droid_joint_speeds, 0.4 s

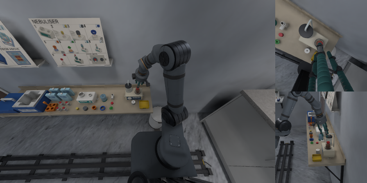R joints 11 -37 18 119 -13 29 -50, 575 140 227, 30 11 -95, 92 -28 26, 46. Torso joints 815. Camera 15 166 842, 61 -2 -79, -3 -100 0

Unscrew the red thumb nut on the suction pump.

[-0.01, 0.05, 0.04, 0.04, 0.01, -0.12, 0.19, 0.64, 0.000]
